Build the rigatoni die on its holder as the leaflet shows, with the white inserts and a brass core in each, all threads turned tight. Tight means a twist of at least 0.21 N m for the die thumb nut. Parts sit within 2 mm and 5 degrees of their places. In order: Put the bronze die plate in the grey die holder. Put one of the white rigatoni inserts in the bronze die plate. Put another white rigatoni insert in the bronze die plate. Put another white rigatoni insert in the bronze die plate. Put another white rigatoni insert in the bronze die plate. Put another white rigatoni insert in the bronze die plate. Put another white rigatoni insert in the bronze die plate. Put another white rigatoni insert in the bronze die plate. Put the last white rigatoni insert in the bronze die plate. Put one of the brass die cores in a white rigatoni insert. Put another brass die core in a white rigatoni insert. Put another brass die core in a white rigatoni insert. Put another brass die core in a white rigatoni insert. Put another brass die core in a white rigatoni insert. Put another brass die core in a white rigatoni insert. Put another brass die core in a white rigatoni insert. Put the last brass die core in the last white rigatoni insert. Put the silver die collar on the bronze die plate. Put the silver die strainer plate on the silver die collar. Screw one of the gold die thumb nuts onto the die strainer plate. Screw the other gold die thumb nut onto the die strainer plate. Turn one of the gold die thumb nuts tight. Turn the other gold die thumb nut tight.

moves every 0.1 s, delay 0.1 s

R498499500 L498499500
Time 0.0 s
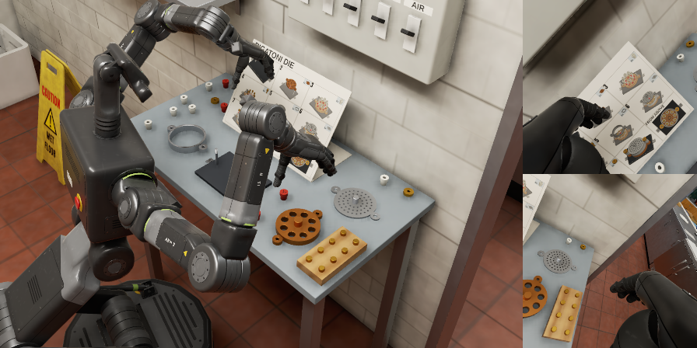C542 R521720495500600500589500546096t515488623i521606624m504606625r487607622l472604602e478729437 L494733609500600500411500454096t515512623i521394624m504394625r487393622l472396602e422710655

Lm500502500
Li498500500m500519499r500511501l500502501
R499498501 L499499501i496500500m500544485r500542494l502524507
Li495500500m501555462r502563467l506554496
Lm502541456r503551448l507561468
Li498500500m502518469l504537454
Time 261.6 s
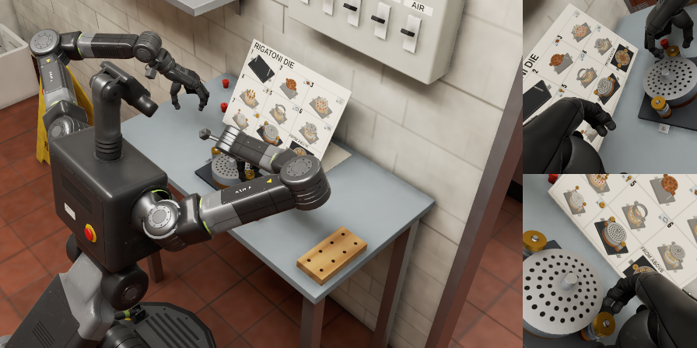C542 R491791575500600500551500586045t515517624i524577625m506577625r490540566l479539559e524723491 L445767626500600499400500500056t515489624i524418625m506418625r490460566l478461560e344727641

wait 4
R500500499t500504500i500496500m500496500
R500501499500499501500t500505500i500495500
Rm500496500
R500500499500500500500t500504500i500496500m500496500
Rt500503500i500496500m500496500
Rt500503500i500496500m500496500
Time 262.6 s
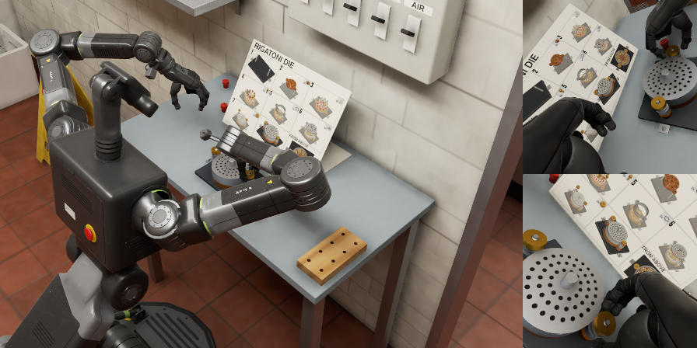C542 R491791575499600500550500587035t515522624i524571625m506572625r490540566l479539559e524723491 L445767626500600499400500500056t515489624i524418625m506418625r490460566l479461560e344727641

Rt500504500i500496500m500496500
R499500499500502500500t500504500i500496500m500496500
R499500499500510500500t500504500i500496500m500496500e498494509
R500499499500519500500t500499500i499500500m501500500
R499499499500524500500t502515496i498493498m500493497r500500499l500500499
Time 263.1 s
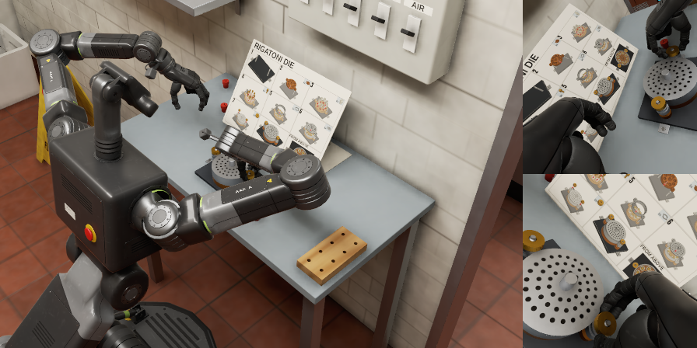C542 R491791575499600500558500581025t515526624i524566626m506567625r490540566l479539559e523722495 L445766626500600499400500500056t515489624i524418625m506418625r490460566l479461560e344726641

R499499499500526500500t504531488i497485495m499486494r500500497l500500497
R500499499500526500500t505541480i497478492m498480490e490491527
R501499499500524499500t507539481m499480490r500500497
R501498498500515499500t510539481i497478492m500478490r500500497l501501498
Rt513539481i497480492m500478490l501501498
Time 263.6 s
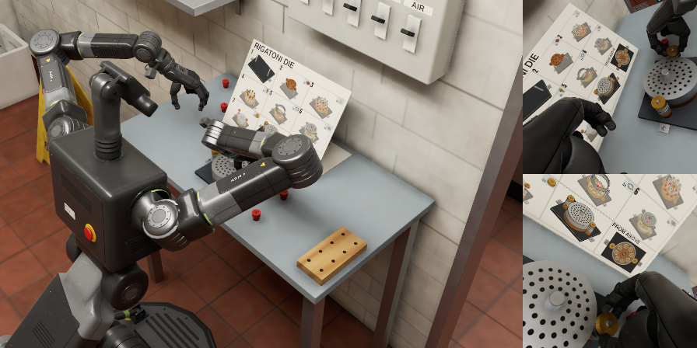C542 R491792576499600500585500552020t509530623i524564625m505566625r490540563l479539557e520719506 L445767626500600499400500500056t515489624i524418625m506418625r490460566l479461560e344726641

Rr500500497l501501498
R501499498500501500500t514540480i495481492r500501497l500500498
R501499498
Rt514540480r500501497l500500498
R501499498500504500500
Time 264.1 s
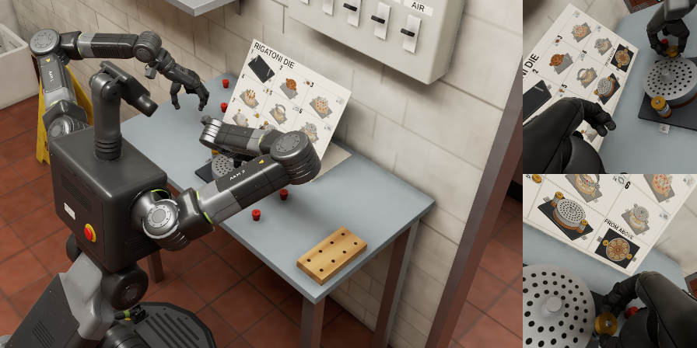C542 R491792576500600501588500548020t509530623i525563625m507566625r490541559l479540553e519719507 L445766626500600499400500500056t515489624i524418625m506418625r490460566l478461560e344726641

R501499497500510500500t515540480i495480492r500501498l500501498
R501499497499516500500
R501499497499518500500t516540479m498477489r500501499l500501499
R500499498500514500500
R499499499500507500500t517541479i496478491m498481491r499501500
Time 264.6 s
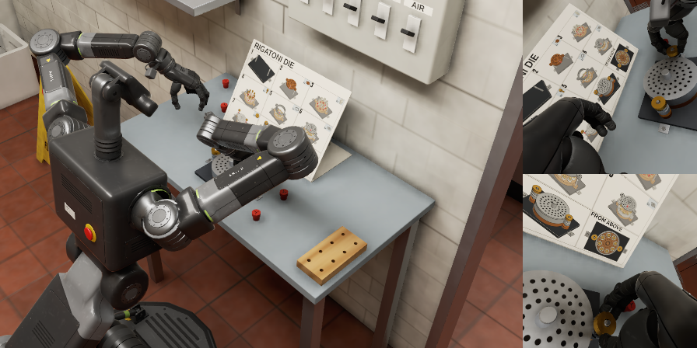C542 R491792575500600500595500531019t509530623i524564625m507564624r490542556l478541551e517718512 L445767626500600499400500500056t515489624i524418625m506418625r490460566l478461560e344726641

R499499500500503500500
hold
hold
R500498499t515532487i497482493m498485493
Rt505512497i499494498m499495498
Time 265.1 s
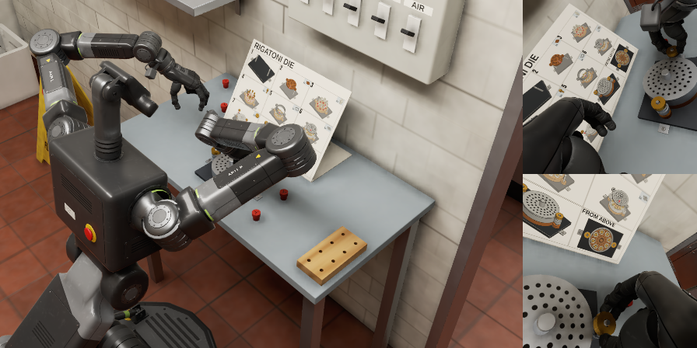C542 R491792575500600500597500525019t509530623i524565625m507564624r490542556l478542551e517718513 L445767626500600499400500500056t515489624i524418625m506418625r490460566l478461560e344726641

R500497499t500499500i500501500m501501500
Rt500499500i500501500m501502500
R500496499t501498500i500502500m501502500
R500495499t501498500i500502500m500502500
R500490499t502494500i500505500m500505500r500499501l500499501
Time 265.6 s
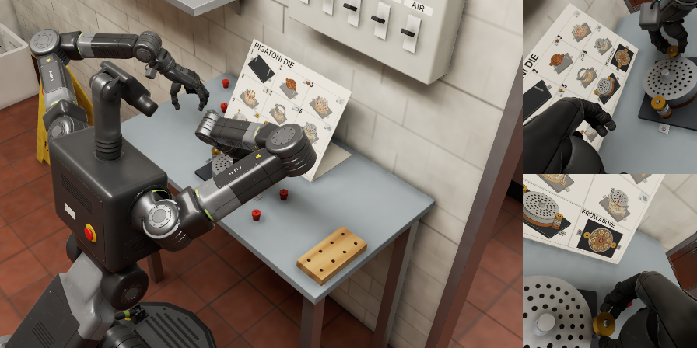C542 R491791575500600500597500524025t509527624i524567626m507567625r490542556l478542551e517718513 L445767626500600499400500500056t515489624i524418625m506418625r490460566l479461560e344726641

R500485499t504489500i500510500m500511500r500499504
R500478498t504486500i500514500m500515500l501498505e496487493
R501474497t504490501i500510500m500510501r500499507l501499504e496484489
R503474495
R506476493m499500500r500499505l501499503
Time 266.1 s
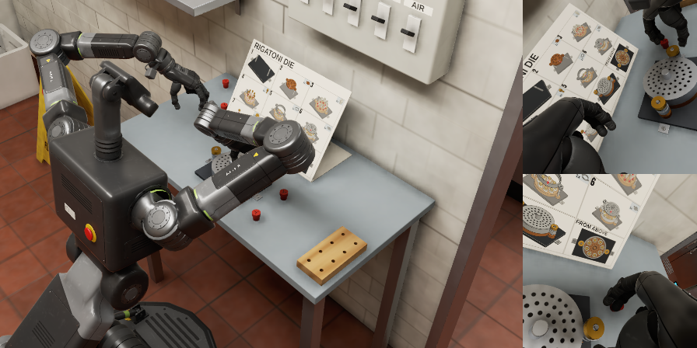C542 R491782575500600500597500524053t513513624i524581626m507581625r490541561l478540555e515713510 L445767626500600499400500500056t515489624i524418625m506418625r490460566l479461560e344727641

R509479490r500500502
R511482487r500500502l500499502
R514484483l500500502
R517486481
R520488477
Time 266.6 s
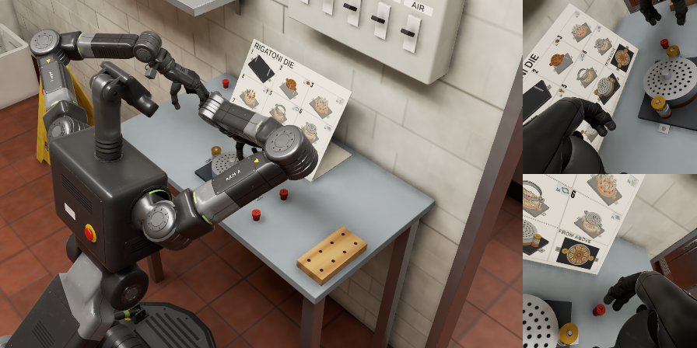C542 R497772569500600500597500524055t515511625i524582626m506581625r490540566l479539559e517710497 L445767626500600499400500500056t515489624i524418625m506418625r490460566l479461560e344727641

R522490475
R525491473e506506460
R525493472e504507460
R520494477
R514496484
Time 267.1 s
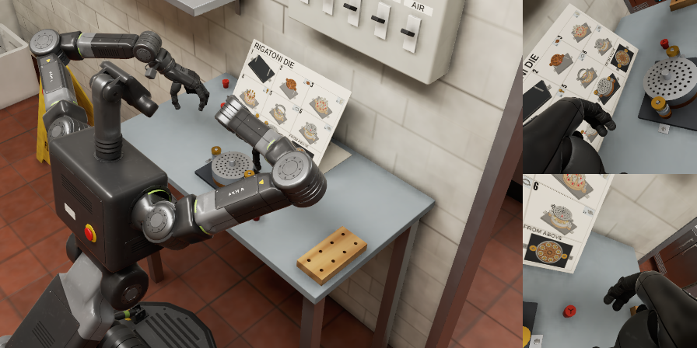C542 R509767556500600500597500524055t515511625i524582626m506581625r490540566l479539559e520714477 L445766626500600499400500500056t515489624i524418625m506418625r490460566l478461560e344726641

R507498492
hold
hold
hold
hold
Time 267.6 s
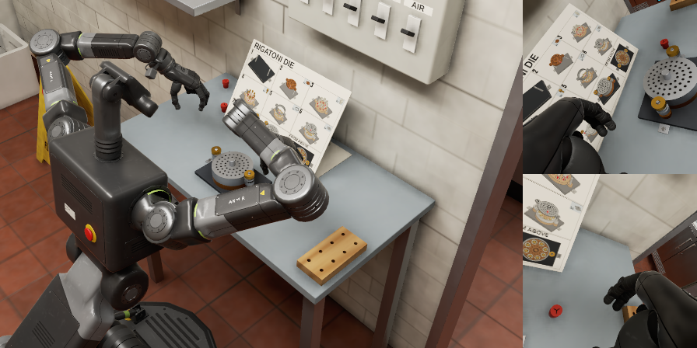C542 R512767553500600500597500524055t515511625i524582626m506581625r490540566l479539559e520715475 L445767626500600499400500500056t515489624i524418625m506418625r490460566l478461560e344726641

hold
hold
hold
hold
hold
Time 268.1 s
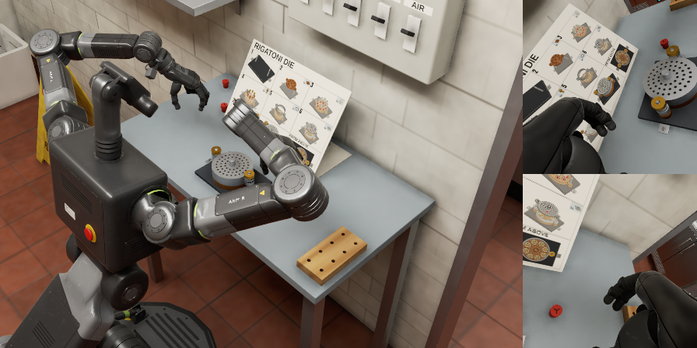C542 R512767553500600500597500524055t515511625i524582626m506581625r490540566l479539559e520715475 L445767626500600499400500500056t515489624i524418625m506418625r490460566l479461560e344726641

hold
hold
hold
hold
hold
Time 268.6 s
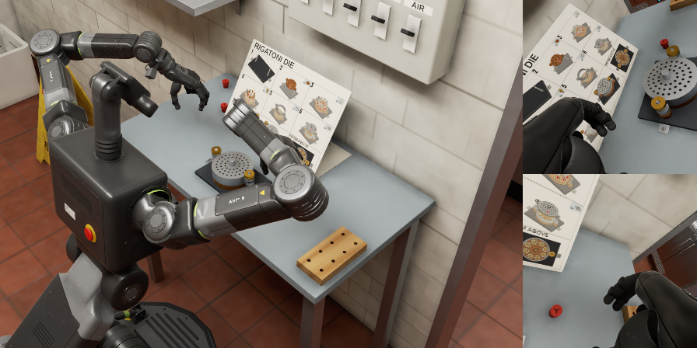C542 R512767553500600500597500524055t515511625i524582626m506581625r490540566l479539559e520715475 L445767626500600499400500500056t515489624i524418625m506418625r490460566l479461560e344726641

done
